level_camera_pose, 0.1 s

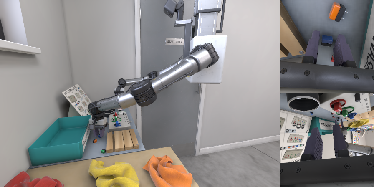R -210 301 1130, -15 71 -69, 98 0 -22, 23. L -259 415 713, 0 100 -1, -98 0 18, 29. Base. Camera 1292, 0 22 98, 100 1 0
R448575533485571431598500478023 L435604428500600499402500518029 B500500500

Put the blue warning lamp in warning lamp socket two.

R448575532485571431598500478023 L436598431501600500402501518029
